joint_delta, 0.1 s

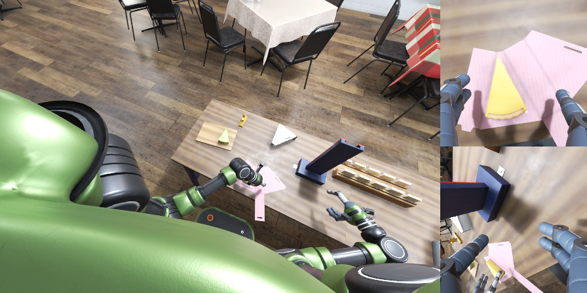R joints 60 -7 101 75 -96 92, 400 -405 875, 47 32 -82, -68 -47 -57, 71, tips 0 -45 145, 12 44 146, -12 44 146. L joints -35 -9 101 32 -64 91, 409 -45 800, 40 -6 -91, -31 -95 -7, 123, tips 0 71 146, 12 -70 147, -12 -69 147. Torso joints 668. Base. Camera 91 24 1655, 43 18 -88, 38 -93 0

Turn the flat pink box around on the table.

R500500500500500500501t500500500i500500500m500500500 L494589424517332363503t500504499i500496499m500496499 B500500500
